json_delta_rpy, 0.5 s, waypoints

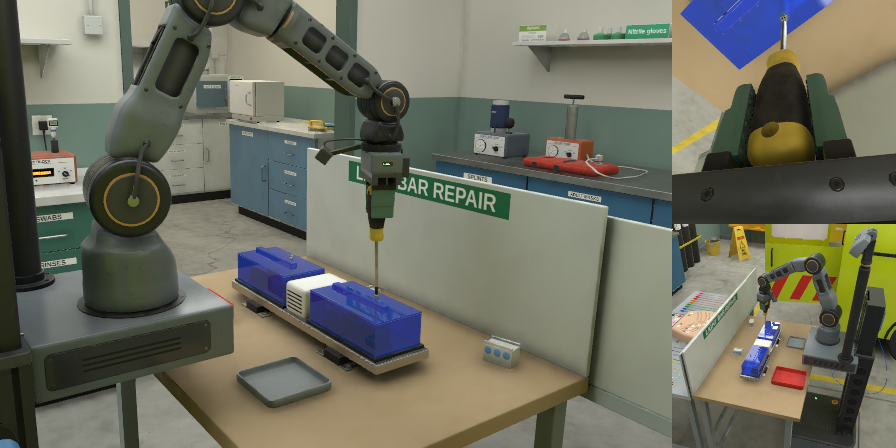R 484 -73 269, 0 0 -100, 44 90 0, 33. Base. Camera -241 -951 513, 57 79 -23, 81 -58 2

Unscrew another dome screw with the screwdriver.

{"arm": {"position": {"x": 0.1, "y": 0.0, "z": 1.8}, "rotation": {"roll": 0.4, "pitch": 0.3, "yaw": -63.9}, "grip": 0.17}, "base": {"forward": 0.2, "left": 0.0, "turn_left": 0.0}}
